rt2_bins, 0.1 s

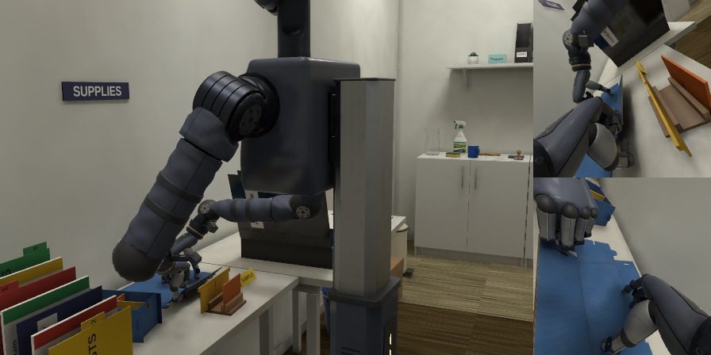R 544 -186 23, 1 1 -100, 64 77 2, 61, tips 19 -9 123, 16 91 127, 6 44 74, -10 40 67, -22 39 60. L 428 -64 29, 6 -21 -98, -29 93 -22, 2, tips 17 -22 107, 20 -35 72, 6 -44 74, -10 -40 66, -21 -39 60. Base. Camera -497 1073 577, 49 -86 -15, -87 -50 -1

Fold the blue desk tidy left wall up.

0 129 120 127 128 128 128 71 128 128 128 128 132 127 128 128 128 128 128 128 128 128 128 136 137 129 136 130 128 248 128 128 128 128 128 128 128 128 128 128 128 128 128 128 128 128 128 128
